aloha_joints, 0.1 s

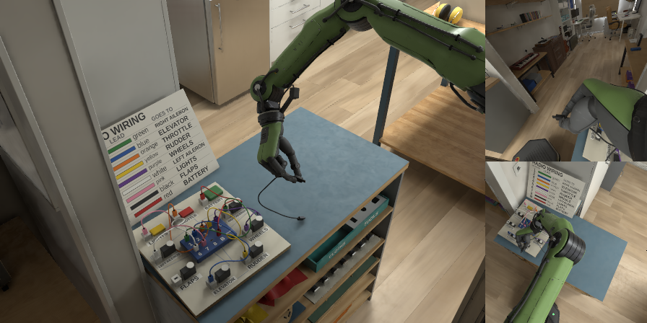R joints -50 112 82 58 118, 387 -383 1189, -42 54 -73, 87 47 -15, 0, tips 15 38 124, 16 56 125, 6 45 63, -10 43 56. Torso joints 932. Base. Camera 785 322 1941, -27 -71 -66, -92 39 -4
[-0.876, 1.949, 1.434, 1.016, 2.053, 0.00, 0.015, 0.038, 0.124, 0.016, 0.056, 0.125, 0.006, 0.045, 0.063, -0.010, 0.043, 0.056, 0.932, 0.000, 0.000, 0.000]

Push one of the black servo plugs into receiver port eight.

[-0.872, 1.950, 1.434, 1.017, 2.056, 0.00, 0.016, 0.046, 0.122, 0.017, 0.048, 0.123, 0.006, 0.045, 0.063, -0.010, 0.043, 0.056, 0.932, 0.000, 0.000, 0.000]
